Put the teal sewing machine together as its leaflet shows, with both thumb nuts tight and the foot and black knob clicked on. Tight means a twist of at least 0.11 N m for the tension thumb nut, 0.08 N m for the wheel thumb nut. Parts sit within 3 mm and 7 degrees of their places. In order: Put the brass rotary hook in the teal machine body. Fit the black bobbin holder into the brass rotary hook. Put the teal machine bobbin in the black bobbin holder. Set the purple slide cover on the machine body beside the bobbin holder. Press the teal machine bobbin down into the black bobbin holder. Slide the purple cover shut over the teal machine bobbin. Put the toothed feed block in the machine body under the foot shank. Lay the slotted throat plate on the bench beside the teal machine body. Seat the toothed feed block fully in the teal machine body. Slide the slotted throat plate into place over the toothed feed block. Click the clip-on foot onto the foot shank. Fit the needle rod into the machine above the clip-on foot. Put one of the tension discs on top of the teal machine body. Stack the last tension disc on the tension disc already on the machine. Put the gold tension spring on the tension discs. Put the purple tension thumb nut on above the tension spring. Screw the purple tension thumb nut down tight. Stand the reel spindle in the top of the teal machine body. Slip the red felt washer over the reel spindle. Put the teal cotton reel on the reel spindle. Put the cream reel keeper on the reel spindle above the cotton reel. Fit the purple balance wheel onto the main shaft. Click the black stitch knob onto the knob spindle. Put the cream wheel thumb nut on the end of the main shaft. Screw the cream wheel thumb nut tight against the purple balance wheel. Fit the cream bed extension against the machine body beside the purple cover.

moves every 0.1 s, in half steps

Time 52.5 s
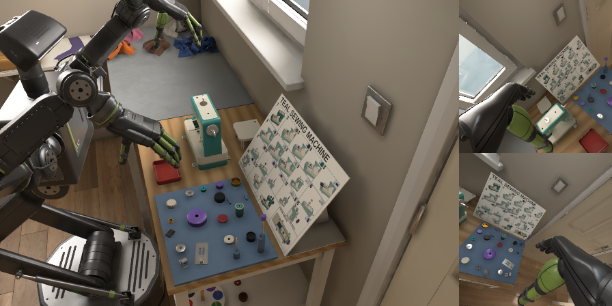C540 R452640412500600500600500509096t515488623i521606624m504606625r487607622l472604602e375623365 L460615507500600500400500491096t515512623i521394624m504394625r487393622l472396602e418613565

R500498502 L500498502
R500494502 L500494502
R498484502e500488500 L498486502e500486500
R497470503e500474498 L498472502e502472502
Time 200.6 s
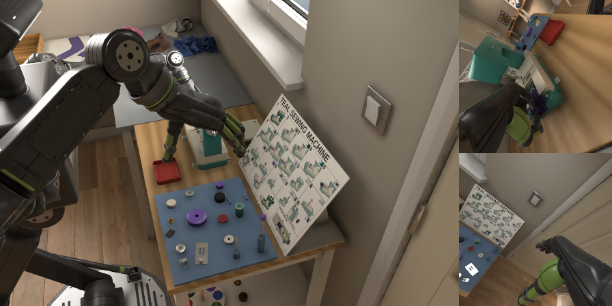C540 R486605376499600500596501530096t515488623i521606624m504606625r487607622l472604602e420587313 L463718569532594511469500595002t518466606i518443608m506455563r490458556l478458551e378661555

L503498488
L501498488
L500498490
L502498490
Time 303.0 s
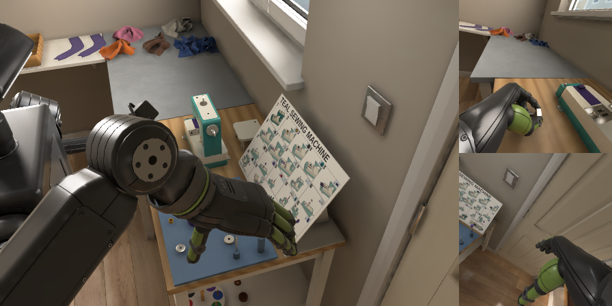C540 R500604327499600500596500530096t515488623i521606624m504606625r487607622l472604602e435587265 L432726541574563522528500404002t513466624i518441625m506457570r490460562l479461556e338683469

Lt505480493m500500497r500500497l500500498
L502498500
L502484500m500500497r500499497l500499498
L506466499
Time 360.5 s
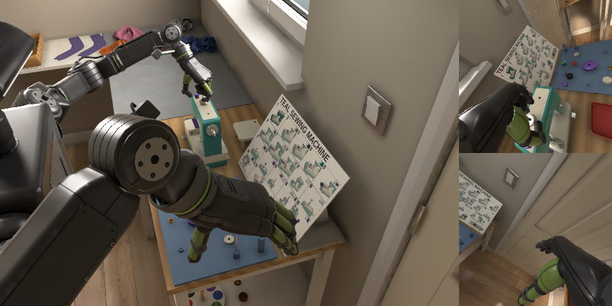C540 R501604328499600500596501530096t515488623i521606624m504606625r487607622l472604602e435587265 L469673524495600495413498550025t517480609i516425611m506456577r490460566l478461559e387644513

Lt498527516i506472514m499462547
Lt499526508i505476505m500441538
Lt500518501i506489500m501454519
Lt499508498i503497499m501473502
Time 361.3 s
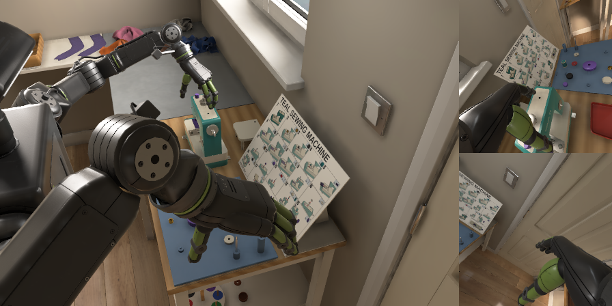C540 R501604328499600500596501530096t515488623i521606624m504606625r487607622l472604602e435587265 L469673524495600495413498550096t515511623i524395625m506395625r490460566l478461559e387644513

L479498463500506498500m500513500
L466502438500510500500t500487500i500511500m500513500
L458510417500514498500t500487500i500511500m500512500
L457518407500514498500t500485500i500512500m500512500
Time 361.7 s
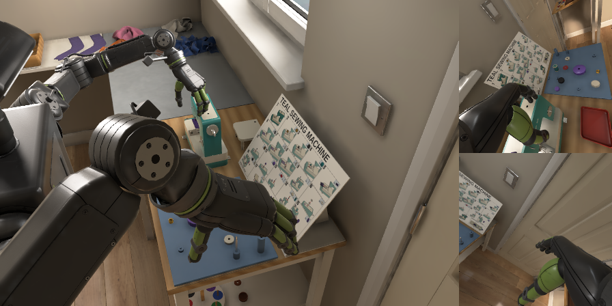C540 R501604328499600500596501530096t515488623i521606624m504606625r487607622l472604602e435587265 L463674512496600496417499556065t515493624i524412625m506413625r490460566l478461559e376641513

L459522403500514498500t500485500i500512500m500512500
L464526402500514498500t500489500i500512500m500512500
L468532403500514498500t500492500i500512500m500512500
L474536404500514500500t500498500i500502500m500501500
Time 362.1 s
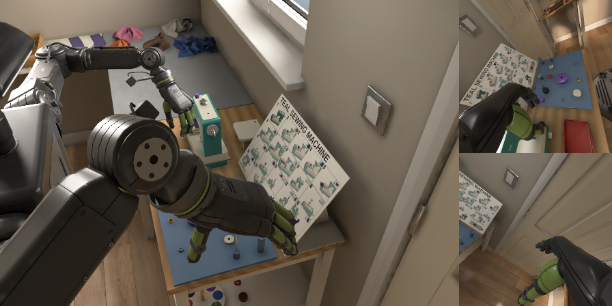C540 R500604327499600500596501530096t515488623i521606624m504606625r487607622l472604602e435587265 L455680491497600498423499564034t515477624i524427626m506428625r490460566l478461559e365631513

L476538405500514500500t500501500i500502500m500502500
L479542406498514498500t500498499i500503499m500502499
L481544406498514498500t501489498i499509499m500508499r500499498l501500498
L487548409500514498500t500499500i500501500m500500501r500499500l501500500
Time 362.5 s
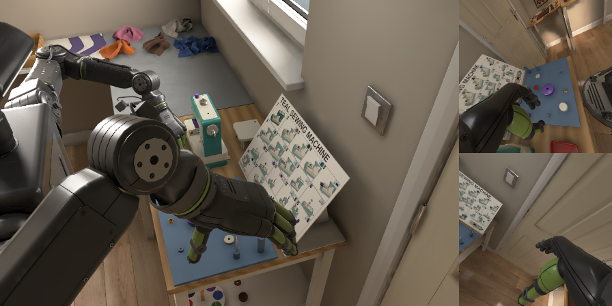C540 R500604327499600500596501530096t515488623i521606624m504606625r487607622l472604602e435587265 L451688473497600498429499571030t515476624i524430625m506430625r490460566l478461559e366634513

L491552410500516498500t501493499i500503500m500502500r500500499l500500499e526570495
L496556413500516498500t499504501i501498501m500498501r500500501l500500501
L501560418501516496500
L506568426500514498500r500500501
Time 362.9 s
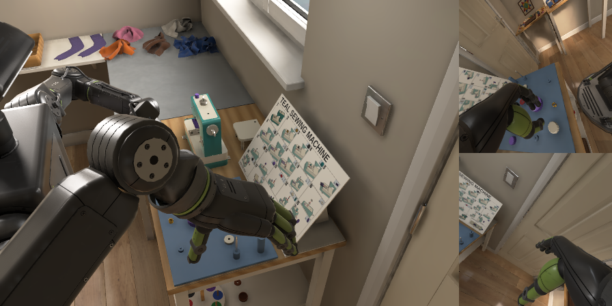C540 R500604327499600500596501530096t515488623i521606624m504606625r487607622l472604602e435587265 L449702451499600499440500580025t515473624i524432626m506432625r490460566l479461559e373651510

L508572436500514498500i500499500
L507564457500512498500
L505550478
L502530492
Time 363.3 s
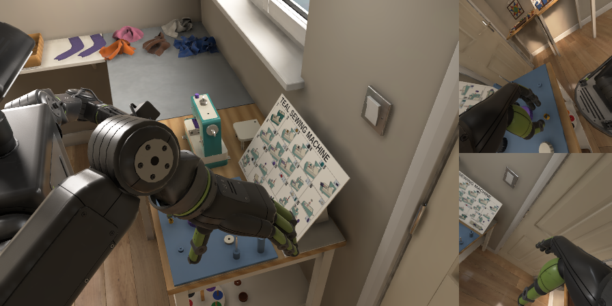C540 R501605327499600500596501530096t515488623i521606624m504606625r487607622l472604602e435587265 L451716441499600500446500584028t515474624i524432626m506431625r490460566l479461559e378665505

hold
hold
L500498502
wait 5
L500500502
hold
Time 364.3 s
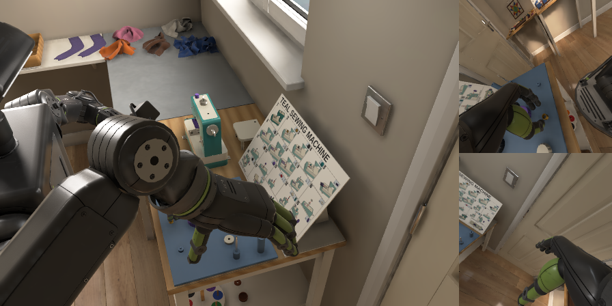C540 R500605327499600500596501530096t515488623i521606624m504606625r487607622l472604602e435587265 L451717441500600500446500584028t515474624i524432626m506431625r490460566l479461559e378666504

L500500502
hold
hold
L498518500
L498536500502502500500
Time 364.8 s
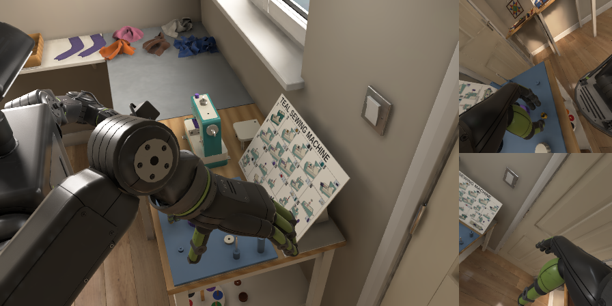C540 R500604327499600500596501530096t515488623i521606624m504606625r487607622l472604602e435587265 L451720441499600500446500584028t515474624i524432626m506431625r490460566l479461559e378666504

L498536500
L500526502
L500516502
hold
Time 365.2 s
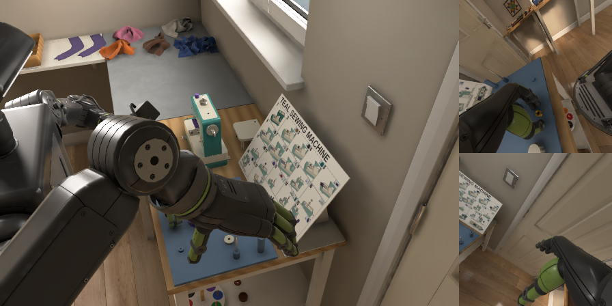C540 R501605327499600500596501530096t515488623i521606624m504606625r487607622l472604602e435587265 L451725441499600501447499585028t515474624i524432626m506431625r490460566l479461559e378669503

hold
Lt500495500i500506500m500505500
hold
Li500506500m500506500
Lt500496500i500506500m500506500
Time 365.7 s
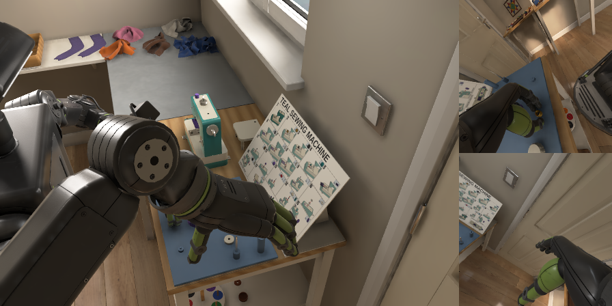C540 R500605327499600500596501530096t515488623i521606624m504606625r487607622l472604602e435587265 L451725441499600501447499585018t515470624i524437626m506436626r490460566l479461559e378669502

Lt500497500i500506500m500506500
Lt500497500i500506499m500506499
Lt500496500i500507499m500506499
Lt500496500i500506500m500505500
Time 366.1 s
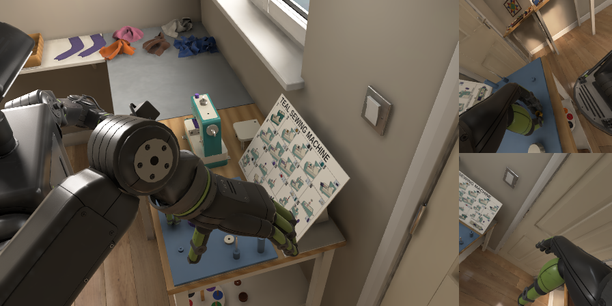C540 R500605327499600500596501530096t515488623i521606624m504606625r487607622l472604602e435587265 L451725441499600501447499585009t515467624i524444625m506443625r490460566l479461559e378669502

Lt500499500i500502500m499500500
Lt501495498i499501499m500501499r500500499
Lt501490497i498502498m500503498r500500497l500500498
Lt501492497l501500497
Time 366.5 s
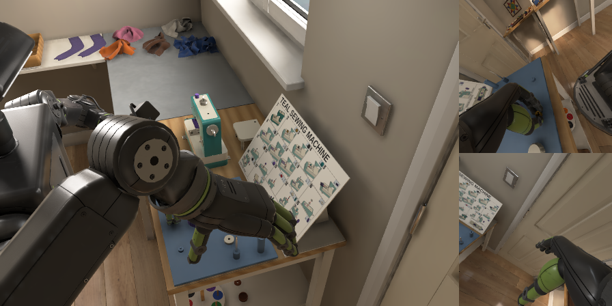C540 R500605327499600500596501530096t515488623i521606624m504606625r487607622l472604602e435587265 L451725441499600501447499585006t515465624i524445625m506443625r490460565l479461559e378669502

Lt501493498i499503499m500505498r500500497
L498496500i499504499r500500497l501499497
L500480502t500495499r500500497
L501460506r500500497l500500498
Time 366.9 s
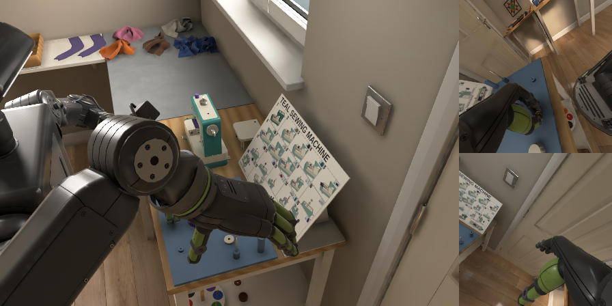C540 R500605327499600500596501530096t515488623i521606624m504606625r487607622l472604602e435587265 L451725441499600501447499585003t516463623i523446625m507445625r490460562l479460556e378668503

L503440523500494500500r500500497l500500498
L508426541500490500500t500494498i500503499l500500498
L512424558500488500500t500493498r500499497l500499498
L514428568500486500500m499504498l500499498
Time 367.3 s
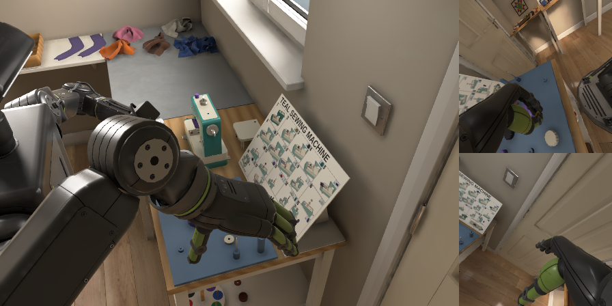C540 R500605327499600500596501530096t515488623i521606624m504606625r487607622l472604602e435587265 L453709449500600501442499581002t515463624i523447625m507445625r490460558l479460553e376658508

L515434573500486500500t500493498
L517436575500488500500t500493498i499504498r499499499l500499499
L516438577500488500500t501492498i499505498m500505498l500499499
L518438580500488500500r499499499
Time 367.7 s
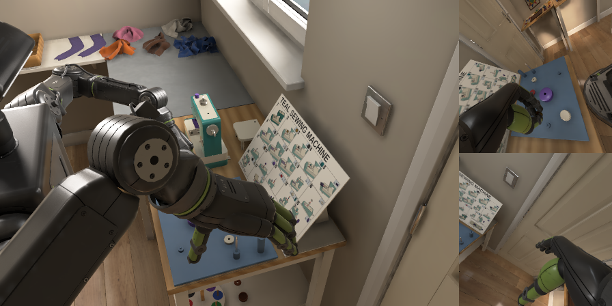C540 R500604327499600500596501530096t515488623i521606624m504606625r487607622l472604602e435587265 L456695466500600501434499575002t515463624i524446625m506446624r490458557l478459551e372646512

L518440580500488500500r500498499
L517442581500488500500
L517444581502488500500
L517444581502486500500
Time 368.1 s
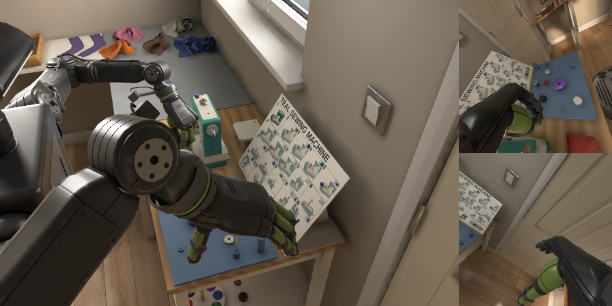C540 R500604327499600500596501530096t515488623i521606624m504606625r487607622l472604602e435587265 L460684482500600501428499569003t515464624i524446625m506446625r490457556l478458551e371640513

L517444581500486500500
L517446583500488500500
L519448584500488500500
L521448584502486500500t500489496m500505498
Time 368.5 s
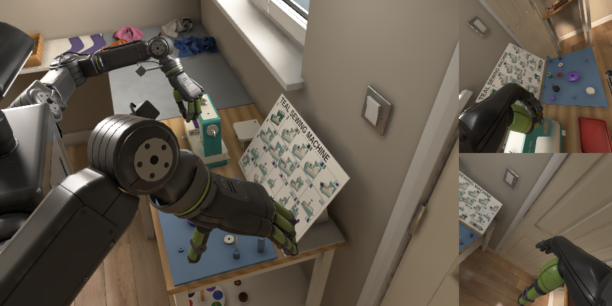C540 R500604327499600500596500530096t515488623i521606624m504606625r487607622l472604602e435587265 L464671502500600500421500561004t515465625i524446625m506445625r490457556l478458551e375641513

L520452586502486500500
L522456587502486500500
L524470587502484500500
L525486581502484500500
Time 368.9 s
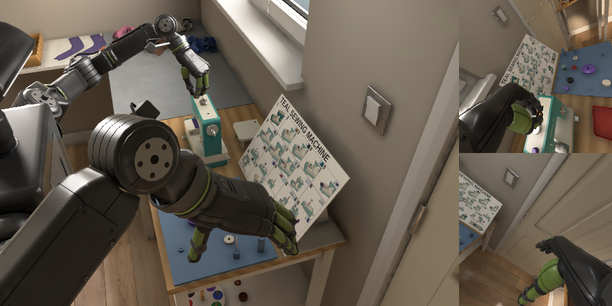C540 R501604328499600500596500530096t515488623i521606624m504606625r487607622l472604602e435587265 L469663519500600501415499553004t515465624i524446625m506445625r490457556l478458551e386642513

L522506558502488500500
L516522530502494500500
L508520512502496500500
hold
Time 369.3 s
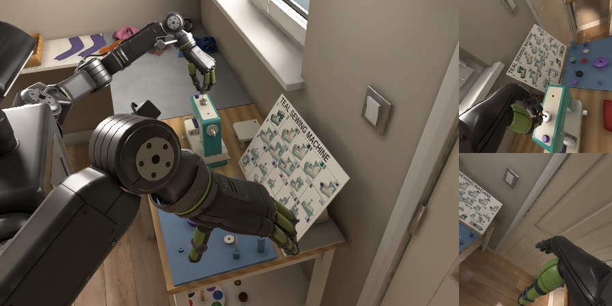C540 R501605328499600500596501530096t515488623i521606624m504606625r487607622l472604602e435587265 L473665530499600500412499547004t515465624i524446625m506445625r490457556l478458551e392643513

hold
hold
hold
hold
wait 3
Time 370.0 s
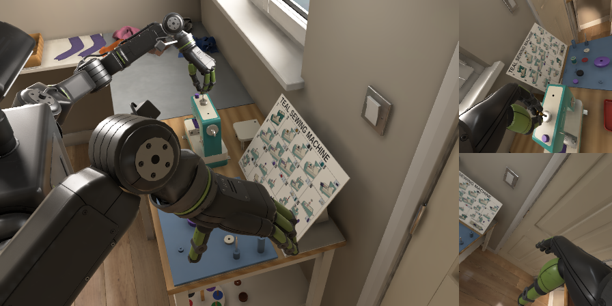C540 R501604328499600500596501530096t515488623i521606624m504606625r487607622l472604602e435587265 L474666530499600501411499546004t515465624i524446625m506445625r490457556l478458551e392643513

L497496495
hold
hold
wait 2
L498502500
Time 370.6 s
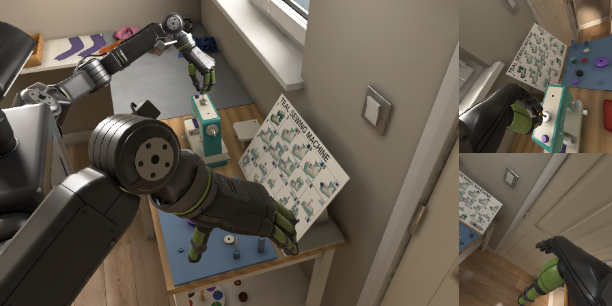C540 R501604328499600500596501530096t515488623i521606624m504606625r487607622l472604602e435587265 L473666530499600501411499546004t515465624i524446625m506445625r490457556l478458551e392643513

L498504500
L498504500
L498502498
L498502498
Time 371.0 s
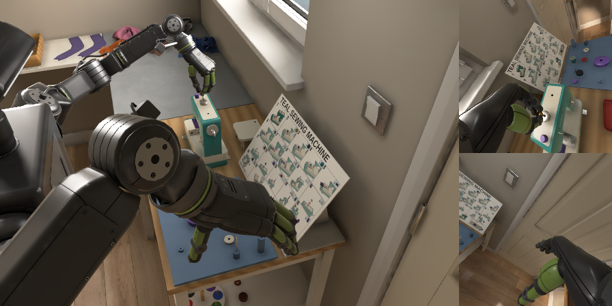C540 R501604328499600500596501530096t515488623i521606624m504606625r487607622l472604602e435587265 L473667530499600501411498546004t515465624i524446625m506445625r490457556l478458551e391644513

hold
L498500500
L498502500
hold
